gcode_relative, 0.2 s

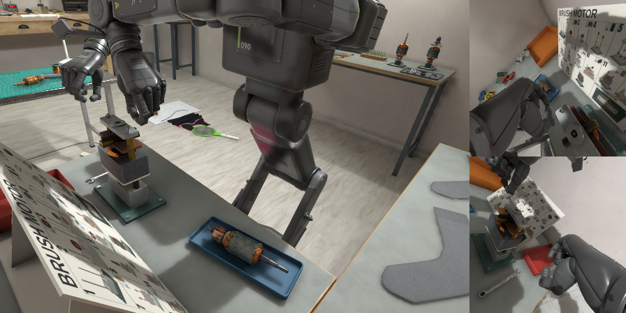R 440 -246 1016, 26 18 -95, 78 54 31, 10, tips 17 29 106, 17 65 108, 6 43 75, -10 40 66, -21 39 60. L 430 -8 1044, 0 0 -100, -12 -99 -1, 1, tips 17 -35 106, 19 -55 108, 6 -45 62, -10 -43 56, -22 -42 51. Base. Camera 694 490 1303, -64 -56 -52, -69 72 6

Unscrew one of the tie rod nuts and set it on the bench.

T1 G91 G1 X0.6 Y4.1 Z7.1 A-0.3 B1.7 C-4.8 S10.5
T2 G91 G1 X-12.0 Y13.8 Z0.6 A0.0 B0.0 C-14.4 S0.0
